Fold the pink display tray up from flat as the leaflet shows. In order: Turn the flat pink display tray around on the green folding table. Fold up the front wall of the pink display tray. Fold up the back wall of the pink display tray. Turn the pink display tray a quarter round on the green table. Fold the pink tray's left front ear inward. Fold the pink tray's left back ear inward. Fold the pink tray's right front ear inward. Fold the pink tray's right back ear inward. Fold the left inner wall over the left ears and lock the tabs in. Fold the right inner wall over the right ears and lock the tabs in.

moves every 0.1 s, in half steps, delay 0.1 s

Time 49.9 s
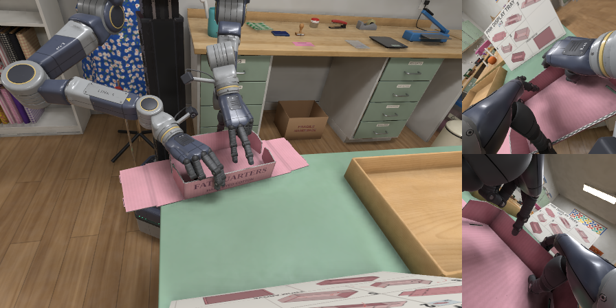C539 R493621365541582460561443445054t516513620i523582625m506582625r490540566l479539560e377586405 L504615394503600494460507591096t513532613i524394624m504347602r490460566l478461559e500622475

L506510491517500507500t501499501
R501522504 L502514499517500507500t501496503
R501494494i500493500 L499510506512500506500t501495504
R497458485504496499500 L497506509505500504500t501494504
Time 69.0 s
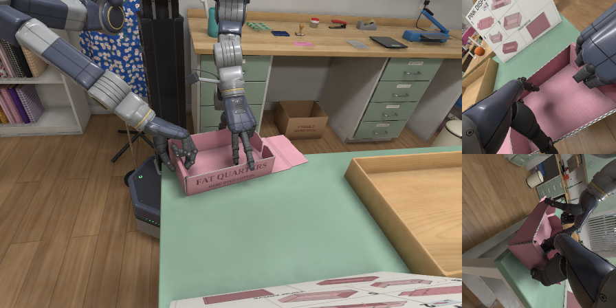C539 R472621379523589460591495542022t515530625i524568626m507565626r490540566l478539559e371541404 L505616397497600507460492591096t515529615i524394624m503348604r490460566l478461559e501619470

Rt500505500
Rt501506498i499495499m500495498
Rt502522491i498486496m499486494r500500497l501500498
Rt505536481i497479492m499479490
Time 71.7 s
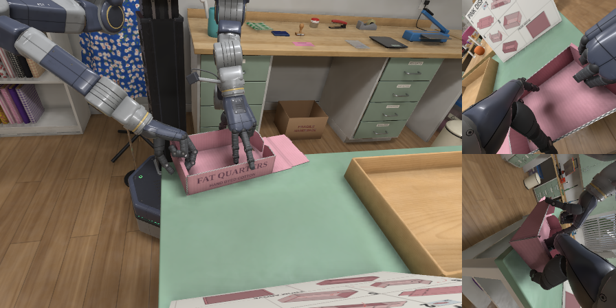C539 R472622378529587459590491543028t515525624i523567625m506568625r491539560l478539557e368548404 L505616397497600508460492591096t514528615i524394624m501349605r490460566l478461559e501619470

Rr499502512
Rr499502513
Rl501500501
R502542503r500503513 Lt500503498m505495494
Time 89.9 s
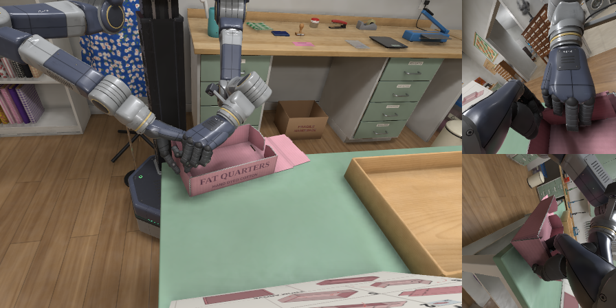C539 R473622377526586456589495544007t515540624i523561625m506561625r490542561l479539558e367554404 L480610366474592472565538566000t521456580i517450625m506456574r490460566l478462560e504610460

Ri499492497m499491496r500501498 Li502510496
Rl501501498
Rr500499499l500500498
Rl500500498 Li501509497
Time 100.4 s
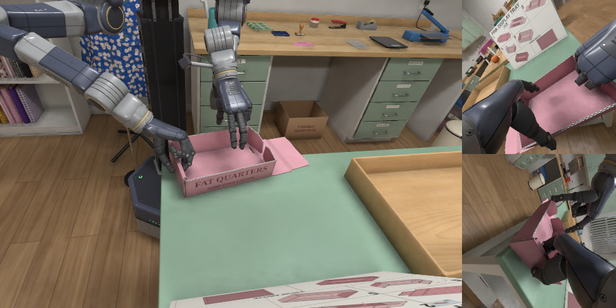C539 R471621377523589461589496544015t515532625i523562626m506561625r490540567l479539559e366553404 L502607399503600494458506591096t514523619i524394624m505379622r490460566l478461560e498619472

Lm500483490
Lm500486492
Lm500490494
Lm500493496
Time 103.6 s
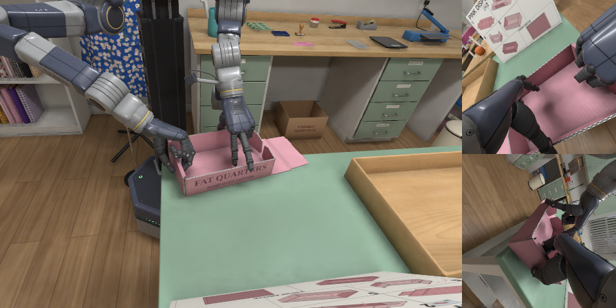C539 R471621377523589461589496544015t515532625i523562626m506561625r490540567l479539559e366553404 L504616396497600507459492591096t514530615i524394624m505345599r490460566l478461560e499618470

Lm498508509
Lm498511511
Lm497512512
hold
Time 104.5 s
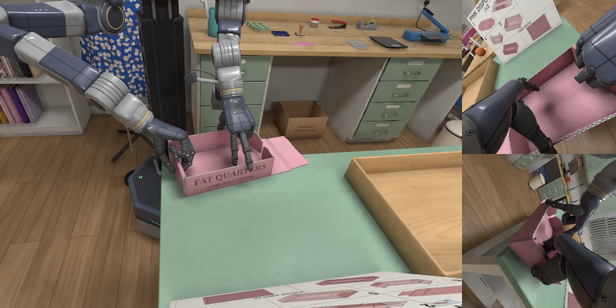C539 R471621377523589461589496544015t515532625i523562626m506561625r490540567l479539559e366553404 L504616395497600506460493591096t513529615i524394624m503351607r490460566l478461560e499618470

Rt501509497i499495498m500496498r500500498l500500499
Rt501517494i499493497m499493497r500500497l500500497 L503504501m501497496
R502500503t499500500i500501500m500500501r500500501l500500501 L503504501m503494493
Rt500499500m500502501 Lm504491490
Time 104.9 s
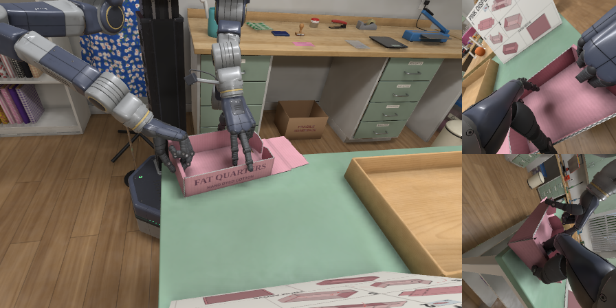C539 R471621377523589461590496543005t515537623i523557624m506557624r490540564l479539557e366552404 L504616395497600507459492591096t513529615i524394624m503350605r490460566l478461560e499618470

Rt501505499i500499500m500499500r500500501l500500501 Lm504493491
Rt502513496i499495499m500495498r500500497l501500497 Lm503497497
Rm500495498l501500497 Lm499503503
Rr500500497 Lm497502503
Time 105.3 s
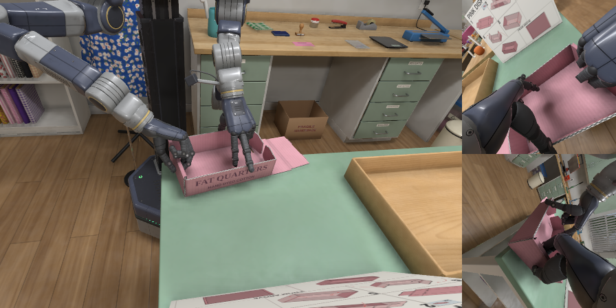C539 R471621377523589461590496543007t515536624i523558625m506558625r490540565l479539558e366552404 L504617395496600508459492591096t513529615i524394624m507342597r490460566l478461560e499618470

Rt501507498i500497499m500497499l500500499 Lm497505505
Rt500502500i500499500m500499500r500500501l500501500 Lm498505506
Rt500499500i500501500m500501500l500500501 Lm497506507
Rt500498500i500503500m500502500 L501500502m497509509
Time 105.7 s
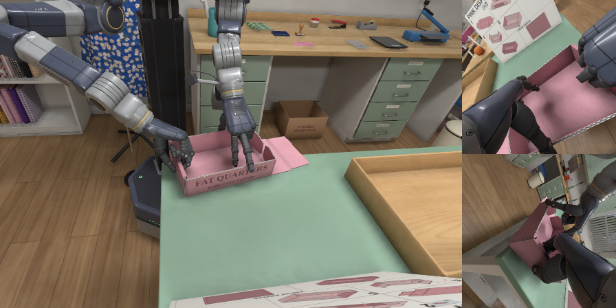C539 R471621377523589461590496543007t515536624i523558625m506558625r490540563l479540557e366552404 L504616395496600507459492591096t513529615i524394624m505346602r490460566l478461560e499618470

Ri500502500 Lm496509509
Lm497507507
Lm498505504
Lm499502502
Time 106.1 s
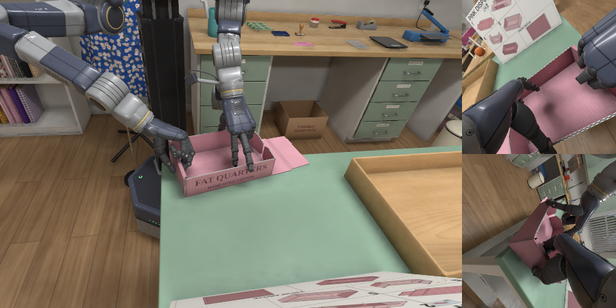C539 R471621377523589461590496543011t515534624i523560625m506559625r490540564l479539557e366552404 L504616395497600507460493591096t513529615i524394624m503350606r490460566l478461560e499618470

L502504503503498501500
R499500503 L502504503504498502500
R499502503 L501504502
R501502502m500501500
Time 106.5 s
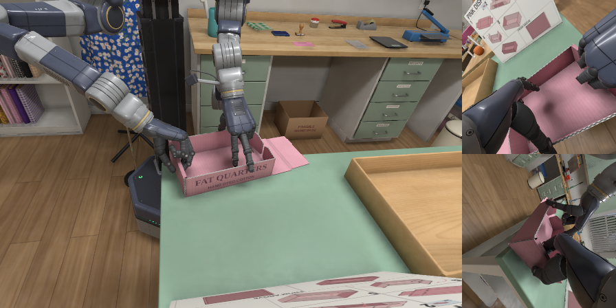C539 R471621378523589461590496543011t515534624i523560625m506559625r490540564l479539557e366552404 L504616395496600508459491591096t513529615i524394624m503349605r490460566l478461560e499618469

Rt500499500r500500501l500500501
R501500502i500501500m500501500
Rr500500502l500500501
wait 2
R501500502502500499500
R501500502501498497500 L501502504500500500500
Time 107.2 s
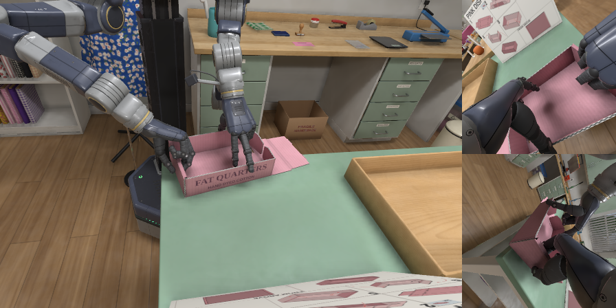C539 R471621378523589461590495543012t515533624i523561625m506560625r490540565l479539558e366553404 L504616395496600508459491591096t513529615i524394624m503349605r490460566l478461560e499618469

R501502502r499501501
R501504502
R499508503
R499512503
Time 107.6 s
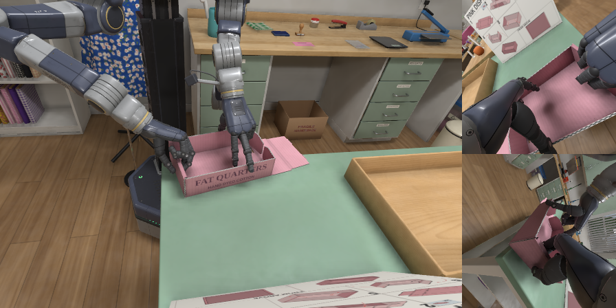C539 R471622377525589461590494544012t515534624i523561625m506560625r490540565l479539558e365554405 L504616395496600508459491591096t513529615i524394624m503349605r490460566l478461560e499618469

R499518503501500502500r500500502 L501502502
R499526503
R497530502r501500503
R497536502
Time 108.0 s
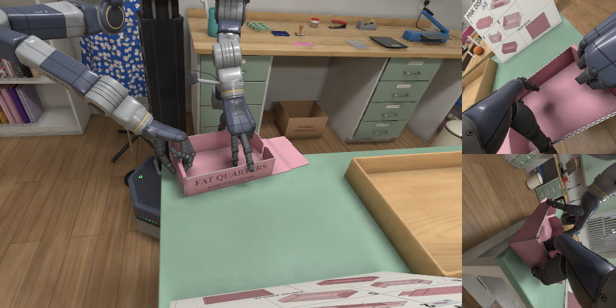C539 R471622377526588461590493543013t515533624i523561625m506560625r489541563l478539558e366555405 L504616395496600508460491591096t513529615i524394624m503350605r490460566l478461560e499618469

R497536502 Lm503497497
R494538502t501501500r500500505 Lm504496495
Lm505495494
Lm502498498
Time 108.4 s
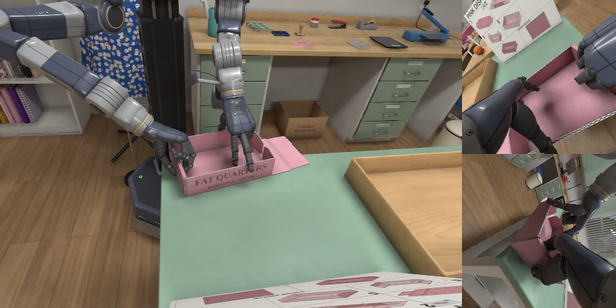C539 R472623377526588460590493543014t515532624i523561625m506560625r490542560l478539558e366556404 L504617395496600508459491591096t513528616i524394624m506347602r490460566l478461560e499618469

Rr500499507 Lm499501502
Rr500499508 Lm497503504
Rr500499509
Lm498502502
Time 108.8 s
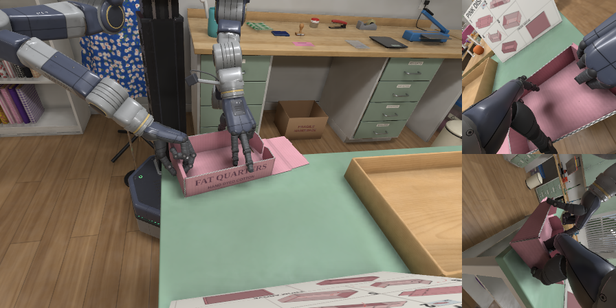C539 R472623377526588460590493543014t515532624i523561625m506560625r490542561l478539558e366556404 L504616395496600508459491591096t513528616i524394624m505347602r490460566l478461560e499618469

Rt500502500r501499510 Lm498502501
Lm497501500
Rr500499511 L501502497m498501500
Rr500499511 L501502494
R495538503t501502499r500499512 Lm501500500
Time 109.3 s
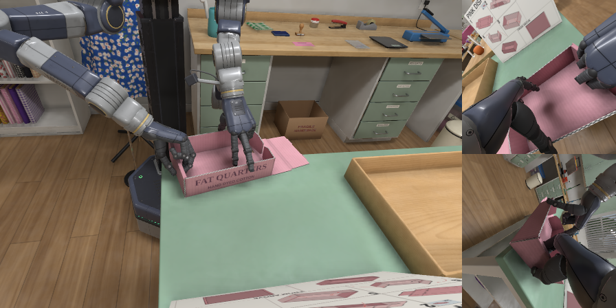C539 R472623377526588460590493543013t515533625i523561625m506560625r490541562l478539558e366556405 L504617395496600508459491591096t513528616i524394624m503348603r490460566l478461560e499618469

Rr500499512
Rr500499513 Lm502499500
Rt500502499
R495534503r500500513
R497524502
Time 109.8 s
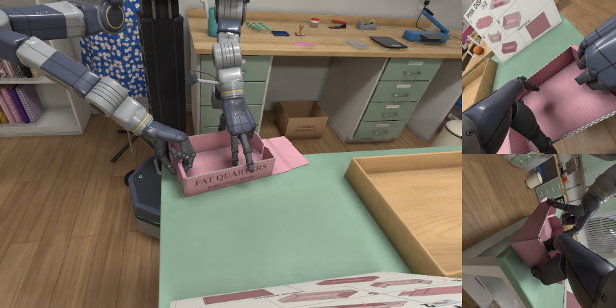C539 R471623377526588460590493543013t515533624i523561625m506560625r490539564l478539558e366555405 L504616395496600508459491591096t513528616i524394624m504347603r490460566l478461560e499618469

R497514502
R498502501
R501500497t500501500r500501511 L502500496
R503502491t500499500r500501508 L503500491
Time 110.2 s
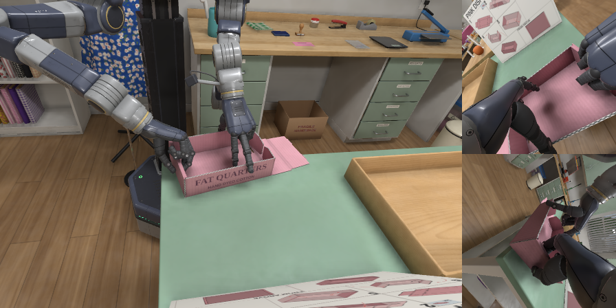C539 R471621377525589461590494544011t515534623i523561625m506560625r490538571l479539558e366554405 L504617394496600508459491591096t513529615i524394624m504347603r490460566l478461560e499618469

R505506482t500499501r500502505 L504500485
R506506474r500502503 L506500477
R507506471i500499500r499502501 L507500471m500501501
R505508472r499502500 L506500474
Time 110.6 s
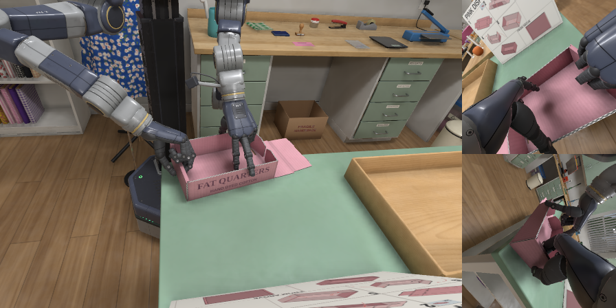C539 R472621373525589461590494544013t515533624i523562625m507562625r491538574l479539558e367556404 L505617390496600508459491591096t513528615i524394624m505347603r490460566l478461560e499615466

R502506479r499501499 L504500481
R501506487r500501499 L502502489
R503506493r500500499 L501494494
Ri500498499r500500498 L502482499
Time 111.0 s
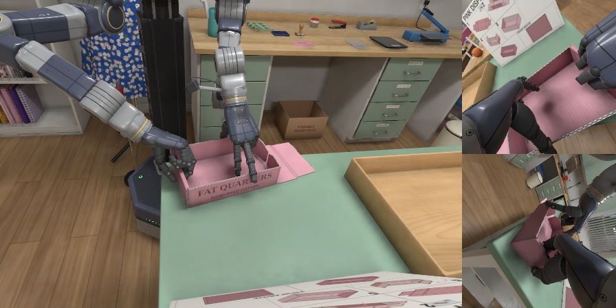C539 R473621369525589462590494544013t515533624i523561626m506561625r490540571l479539558e369558403 L506617386496600508459491591096t513528615i524394624m505348603r490460566l478461560e499614464

R500504500r500499498 L501458502
Rr500500498 L501424504
Rr500501498 L501424504
Rr500501497 L501460502
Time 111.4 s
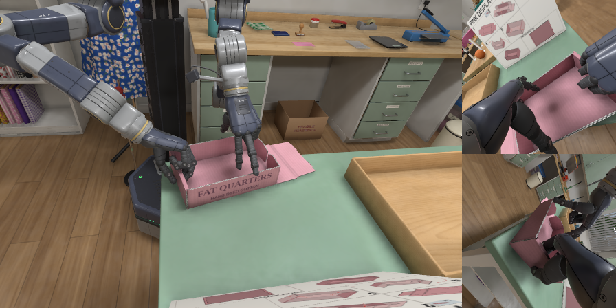C539 R473622369525589462590494544012t515533624i523560625m506561625r490539568l479539558e369558403 L506605386496600508459491591096t513527616i524394624m505348604r490460566l478461560e499607457

Rr500501497 L501492502
Ri500501500
Rr500501498
hold
Rr501500500
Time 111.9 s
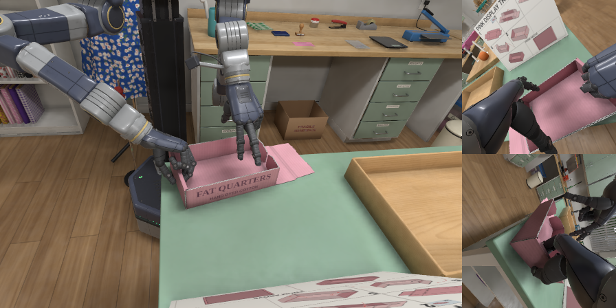C539 R472622368524589462590494544012t515533624i523561625m506561625r490541564l479539558e369558403 L506602386496600508459491591096t513527616i524394624m505348604r490460566l478461560e499607457

Rt500499500i500500501r500499501l500500501 L499498506
Rm500501501 L500498507
Rm500501500r500499501
Rr500500501
Rr500500501
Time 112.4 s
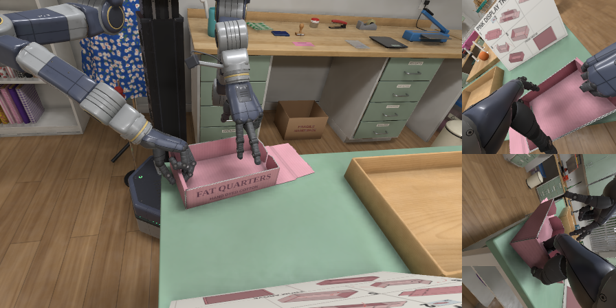C539 R472622368524589462590494544014t515533624i524561626m506562625r490540565l478539559e369558403 L506602386496600508459491591096t513527616i524394624m505348604r490460566l478461560e499607457

Rt500497500i500503500m500503500r500500501 L505498504497502499500t502482507i500507501m501517513
R502496503502498499500t500489500i500512500m500511500r500500501 L527488518481516496500t502474508i500516501m502557521
R502492503501498497500t500481500i500520500m500519501r500500502 L555474537462532495500i500515501m502554519
R502472503t500482500i500518500m500518500r500500501 L567468548453540491500t500483503i500512500
R502448503502500499500e496484501 L571468550452544490500i500505500m500512501
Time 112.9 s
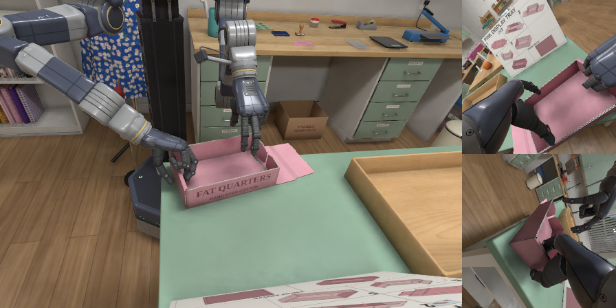C539 R473621369526589463589493544041t515520625i524575626m507575626r490540567l478539559e368557403 L514598390499599489475510596084t515504624i524410625m507400625r490460566l478461560e505615466

R501426502513498501500r500500499 L571476553451544493500i500505500m500512500
R503418498527498501500t500498500 L572488555452542497500i500504500m500511500
R525438497538504491500i500501500 L574510561453542503500t500499498i500504500m500506500
R545468498543512478500 L576528567456542506500t500493499m500504500
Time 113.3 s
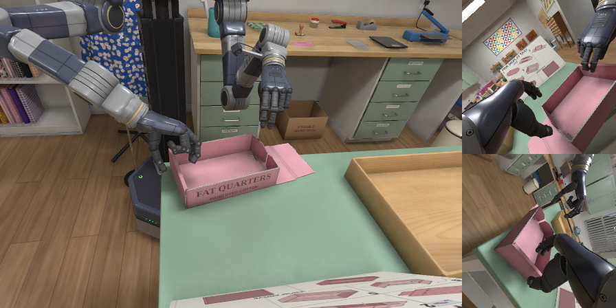C539 R473607369526592472589488544056t515512624i524582626m507583625r490540566l478539559e369553403 L527594399497591459503541591067t515496625i524415625m507413626r490460566l478461560e509622478

R553484500544518472500 L576544574458540510500t500494500i500505500m500505499l501500499e500526556
R555488498546520471500 L572552579459536511500t500501500i500501500m500502500l501500500
R561502507538516474500 L564570585465522510500t500498500i500501500m500502500
R570522517528512481500 L555590591476508507500i500498500m500499500
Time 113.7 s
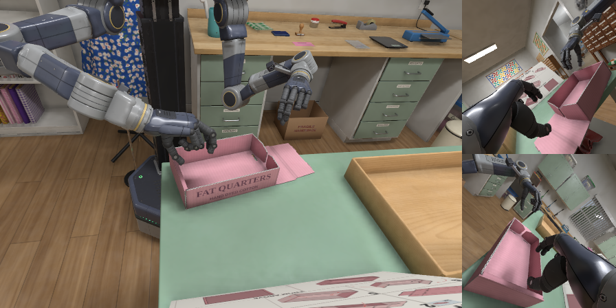C539 R485602369542591499588459525057t515511625i524583626m507583625r490540566l478539559e375563400 L542602414477573436524569569057t515491625i524420625m507418625r490460566l479461559e510628492

R565558523515508490500 L551602594483504507500
R550590523505504497500 L547604592486502507500
R530584516 L529600560490498507500
R509556506 L508594519493492505500
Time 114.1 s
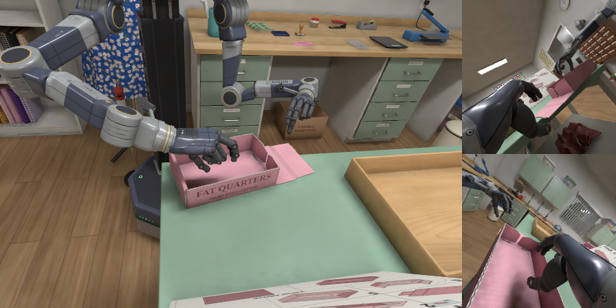C539 R499616374550586509585449513057t515511625i524583626m507583625r490540566l478539559e385578400 L555625435471559424521581555057t515490625i524418625m507417625r490460566l479461560e506631502

R493540500 L496580491498492501500
R486538500 L491564477502494499500
R490538502t500496500 L483540451
Rt500489501 L472514422
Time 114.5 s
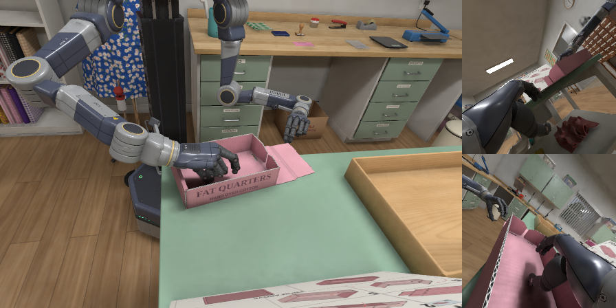C539 R498622374551586508585449513046t515522623i524583626m507583625r490540566l478539559e385582401 L555640433475557422517582554057t515489625i524418625m507417625r490460566l479461560e503631504

Rt500483502 L478478437
R505524504t499480502 L492444474
Rt499477502 L497424495503506501500
Rt498474502 L494418495506514498500
